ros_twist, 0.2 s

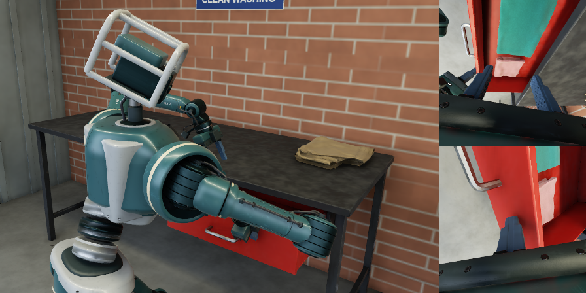R 404 -60 729, 57 22 -79, 74 29 61, 0. L 424 183 915, 28 -30 -91, 92 35 17, 65. Base. Camera -364 -915 1377, 56 78 -29, 81 -58 3

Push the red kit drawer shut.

right_twist: {linear: {x: 0.074, y: 0.027, z: -0.002}, angular: {x: 0.06, y: -0.11, z: 0.00}}
right_gripper: {position: 0.000}
left_twist: {linear: {x: 0.000, y: 0.000, z: 0.000}, angular: {x: 0.00, y: 0.00, z: 0.00}}
left_gripper: {position: 0.065}
cmd_vel: {linear: {x: 0.000, y: 0.000}, angular: {z: 0.00}}
